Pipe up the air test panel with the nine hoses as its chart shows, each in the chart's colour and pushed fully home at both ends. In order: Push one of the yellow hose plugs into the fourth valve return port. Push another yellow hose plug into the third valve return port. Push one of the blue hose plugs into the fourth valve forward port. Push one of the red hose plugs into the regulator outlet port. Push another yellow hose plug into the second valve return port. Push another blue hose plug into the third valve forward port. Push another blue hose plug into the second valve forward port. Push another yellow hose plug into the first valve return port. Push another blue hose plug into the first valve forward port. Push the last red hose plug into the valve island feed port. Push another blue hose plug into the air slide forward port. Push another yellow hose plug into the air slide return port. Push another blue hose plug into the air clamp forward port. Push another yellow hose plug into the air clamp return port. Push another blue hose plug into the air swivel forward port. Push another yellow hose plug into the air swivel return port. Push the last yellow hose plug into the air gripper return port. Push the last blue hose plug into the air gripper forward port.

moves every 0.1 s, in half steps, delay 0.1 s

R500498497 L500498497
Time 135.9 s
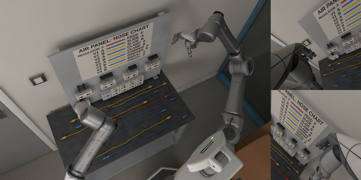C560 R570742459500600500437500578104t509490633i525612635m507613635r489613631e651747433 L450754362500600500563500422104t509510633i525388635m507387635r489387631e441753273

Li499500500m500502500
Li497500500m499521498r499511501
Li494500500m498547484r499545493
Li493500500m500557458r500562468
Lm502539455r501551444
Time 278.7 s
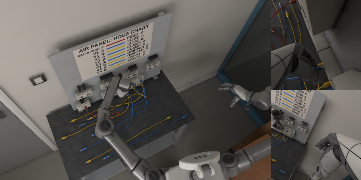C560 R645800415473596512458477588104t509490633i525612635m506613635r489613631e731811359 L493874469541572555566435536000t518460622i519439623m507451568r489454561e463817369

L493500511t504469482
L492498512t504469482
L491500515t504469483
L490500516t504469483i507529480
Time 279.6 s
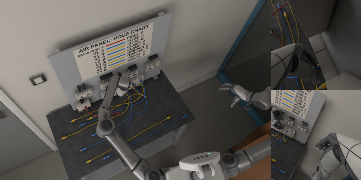C560 R645800415473596512458477588104t509490633i525612635m506613635r489613631e731812359 L491874471541573555566435536000t518460622i519438623m507451568r489454560e464817371

Lt504469482
L500500500t504469482
Lt504469482
L499498498t504469483
Lt504469483
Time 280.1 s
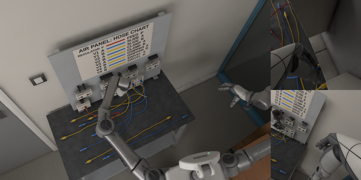C560 R645800415473596512458477588104t509490633i525612635m506613635r489613631e731811359 L491874471541572555566435536000t518460622i519438623m507451568r489454560e464817370

Lt504469482
Lt504469482
Lt504469482
Lt504469482
Lt504469482
Lt504469482
Lt504471484i507528481
Lt502485493i503515492
Lt500501500i500501500
Li500499500
hold
Lt500501500i500499500
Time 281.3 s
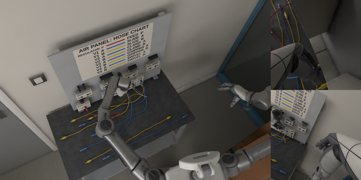C560 R645800415473596512458477588104t509490633i525612635m506613635r489613631e731811359 L491874471541572555566434536001t518461622i519437623m507451568r489454560e464817370

Li500498500
Lt499506500i499494500m500500501r500501501
Lt499510500i499490500m500501506r500502505
Lt499507500i499493500m500502508r500501507
Li500498500m500502508r500501506
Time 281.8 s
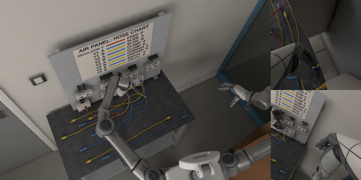C560 R645800415473596512458478588104t509490633i525612635m506613635r489613631e731811359 L491874471541572555566435536010t517467622i518431623m507452570r489455562e464817370

Lm500500506r500501506
hold
Lt500499500m500500502
Lr500500501
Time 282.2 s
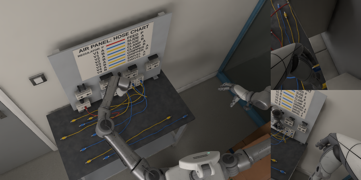C560 R645800415473596512458477588104t509490633i525612635m506613635r489613631e731811359 L491874471541572555566435536013t516470622i518429623m507453579r489456570e464817370

L499496496
L498496494
L498490488
L499484480501502502500
L503478469502506503500
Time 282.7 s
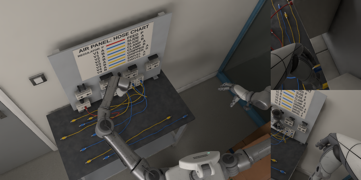C560 R645800415473596512458478588104t509490633i525612635m506613635r489613631e731811359 L491873470541572555566435536012t516470622i518429623m507453580r489456571e463817369

L514474460501512504500
L526470456503518508500
L539472456504526512500
L548476457504530512500m500500501
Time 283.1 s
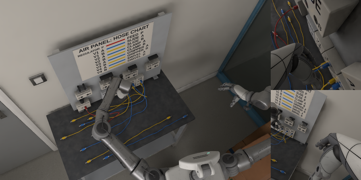C560 R645800415473596512458478588104t509490633i525612635m506613635r489613631e731811359 L494868462543573554572437529012t516470622i518429623m507453580r489456571e459812364

L554480462504530512500
L559484468504532515500
L562488471505534516500
L561492474506532513500
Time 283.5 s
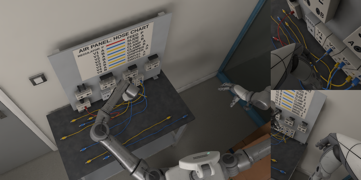C560 R645800415473596512458478588104t509490633i525612635m506613635r489613631e731811359 L506864454546576546582444509012t516470622i518429623m507453580r489456571e458808361

L563494476506532513500
L565496476506532513500
L567498478506532513500
L564502477506532513500e522486518
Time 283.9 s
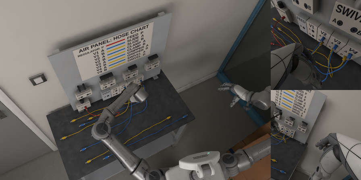C560 R645800415473596512458478588104t509490633i525612635m506613635r489613631e731811359 L520863449548579538587454485012t516470622i518429623m507453580r489456571e460806363

L564504477507532515500
L563504476507532515500
L561508474506532513500
L562510471506532513500
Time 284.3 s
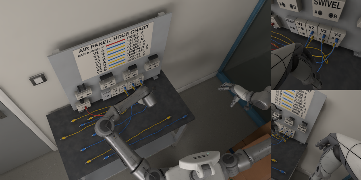C560 R645800415473596512458478588104t509490633i525612635m506613635r489613631e731811359 L534864444547583530586465462012t516470622i518429623m507453580r489456571e465803366

L559512468506534513500
L557516465506532513500
L553518463507532515500
L548522461507532515500
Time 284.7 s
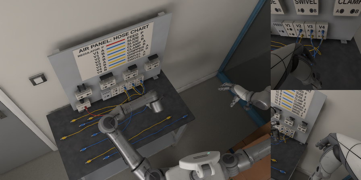C560 R645800415473596512458478588104t509490633i525612635m506613635r489613631e731811359 L548867437545587523577476440012t516469622i518429623m507453580r489456571e470802371

L547526460506532513500
L544532459506532513500
L540536460506532513500
L538542464506532513500
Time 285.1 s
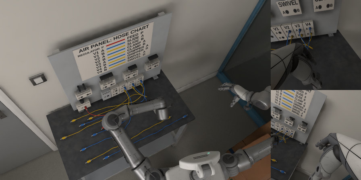C560 R645800415473596512458478588104t509490633i525612635m506613635r489613631e731811359 L558874429539590517562487422012t516469622i518429623m507453580r489456571e475802375

L536548469506530513500e528512526
L530550476504526512500
L525548483505520509500
L517542489502512506500
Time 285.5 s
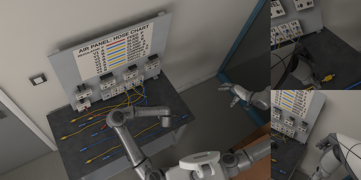C560 R645800415473596512458478588104t509490633i525612635m506613635r489613631e731811359 L566884422533594512543496410012t516469622i518429623m507453580r489456571e481805380

L512530493501508502500
L506516495
hold
L499500498
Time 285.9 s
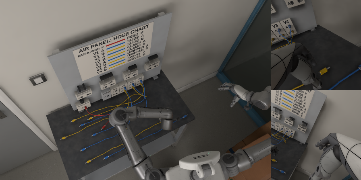C560 R645800415473596512458478588104t509490633i525612635m506613635r489613631e731811359 L569891421532594511537498407012t516469622i518429623m507453580r489456571e484809383

hold
hold
L502502499
L504506499
L508514501
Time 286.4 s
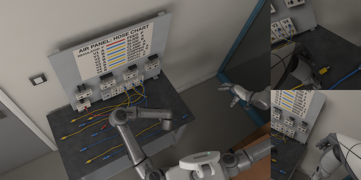C560 R645800415473596512458477588104t509490633i525612635m506613635r489613631e731811359 L569892421532594511537498407012t516469622i518429623m507453580r489456571e484810384

L511522504501502502500
L511526504
L510524503
L506516501
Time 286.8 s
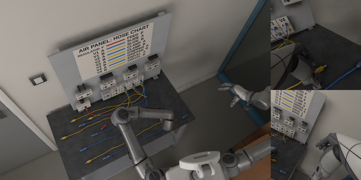C560 R645800415473596512458477588104t509490633i525612635m506613635r489613631e731811359 L572897422531594511536499407012t516469622i518429623m507453580r489456571e487813386

L503510498
hold
L502506499
Lt500501501
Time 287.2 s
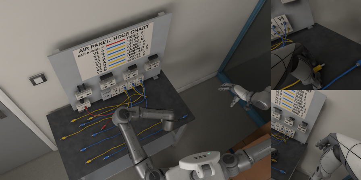C560 R645800415473596512458477588104t509490633i525612635m506613635r489613631e731811359 L573899422531594511536499407012t516469622i518429623m507453580r489456571e488815387

Li499500502
Lt500498500i500502500m500500499
Lt501489497i502510496m500500497r500500498
Lt502477492i504521490m500500496r500500497
Lt503470487i505527484m500500496r500500497
Lt502476490i504521489m500500497r500500497
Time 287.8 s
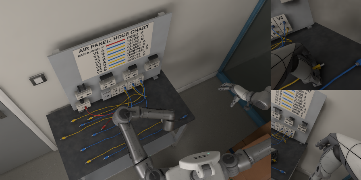C560 R645800415473596512458477588104t509490633i525612635m506613635r489613631e731811359 L573899422531594511536499407000t518461619i519437620m507453577r489456569e488815387

Lt502478492i504519491m500500497r500500497
L499500498t501479492m500500497r500500497
Lt502478491i504519490m500500497r500499497
Lt502477490i504520488m500500497r500499497
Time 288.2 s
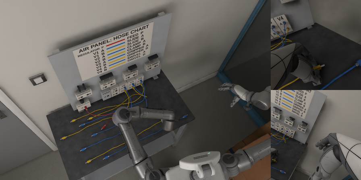C560 R645800415473596512458477588104t509490633i525612635m506613635r489613631e731811359 L573899422531594511536499407000t518460620i519438620m507453573r489456565e488815387

Lt502475489i505522487m500499497
Lt503474489i505523487r500499498
Lt503474488i505524486m500499498
Lt502473487i505524485r500499499
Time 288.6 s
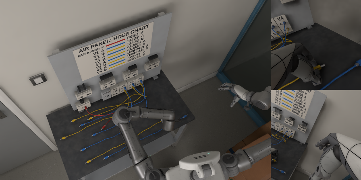C560 R645800415473596512458477588104t509490633i525612635m506613635r489613631e731811359 L573899422531594511536499407000t518460620i519438621m507452569r489455562e488815387

Lt503473486i506525484m500499499r500499499
L499500498t502476489i504521487
L499496498t502479491i504519490
L495486497500498500500t501481492i503517491
L491472495499496498500t501483493i503516492
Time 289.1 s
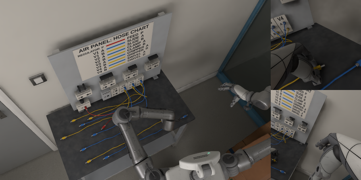C560 R645800416473596512458478588104t509490633i525612635m506613635r489613631e731811359 L573898422531594511536499407000t518460621i519438621m507451568r489454561e488815387

L482456494500490497500t500488496i502511495m500500499r500499499
L472444494499484496500t500494498i501505498m500500498
L462436497498476494500t500495498i501504498m500500499e476458473
L453432499497470492500t500494497i501506497
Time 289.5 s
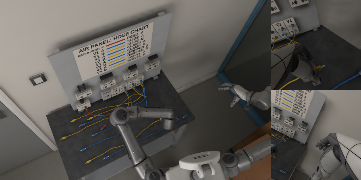C560 R645800415473596512458477588104t509490633i525612635m506613635r489613631e731811359 L568888422532594513545497411000t518460622i520438622m507451567r489453560e485809384

L446436500497468492500t500492496i501507496
L438440503495464494500t500490496i501509495m500500501r500501500
L435448508495464494500t500488496i501510495
L433454512497464492500t501487495i502512494
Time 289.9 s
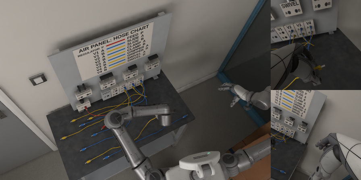C560 R645800415473596512458477588104t509490633i525612635m506613635r489613631e731811359 L556875423533592519566492425000t518460621i519438622m507451567r489453560e478801376

L429460513497464492500t501486494
L424466514497464492500t501484494i503514493
L424472517497462492500t501484494
L423478518497464492500t500487495i501512494
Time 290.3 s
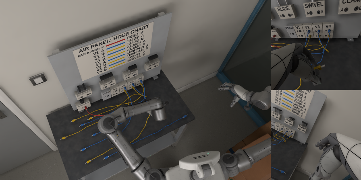C560 R645800415473596512458477588104t509490633i525612635m506613635r489613631e731811359 L541867426533591526583485446000t518460621i521438622m507451568r489454560e469798368

L423484518497464492500t500490496i500511495e475498472
L418490519498464494500t500491497i500509496e477500475
L418496519498464494500t500493497i501508497e478506479
L421500520497464492500t500493497i501507497
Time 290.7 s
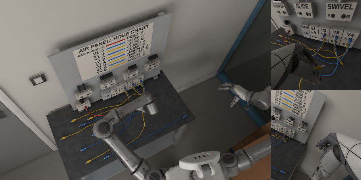C560 R645800415473596512458477588104t509490633i525612635m506613635r489613631e731812359 L523864431530590533594479471000t518460622i519438622m507451568r489454560e463798361

L422506521497462492500t500494497i501506497
L421512522498462494500t500493497i501507497
L426518523498464494500t500491496i501508496
L429526523497464492500t500489496i502510495
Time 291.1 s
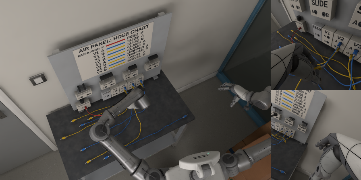C560 R645800415473596512458477588104t509490633i525612635m506613635r489613631e731811359 L506866437525589538596473499000t518460622i519438622m507451568r489454560e459801358

L430532525498464491500t500488495i502511494
L434540527499464493500t501486494i503513493
L442546531498464494500t501484493i503514492
L448550534498466494500t501484493
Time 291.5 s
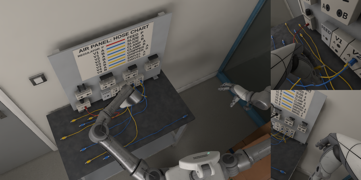C560 R645800415473596512458477588104t509490633i525612635m506613635r489613631e731811359 L491874443520589542591468526000t518460622i520438622m507451568r489454560e457807359

L455546536498472494500t501484493i502515492
L465536536499478496500t501484493
L473522534502486499500t501484493
L481512528502494499500t501484493
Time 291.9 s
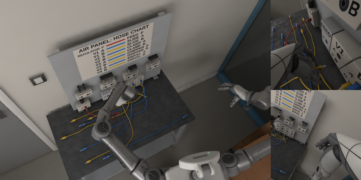C560 R645800415473596512458477588104t509490633i525612635m506613635r489613631e731811359 L482883452515589543583465544000t518460622i524439623m507451568r489454560e460814365

L489502519t501484493
L495498509501498502500t502486494i497512493
L495498504t501488495i496511494
L498498501t501493497i497506497
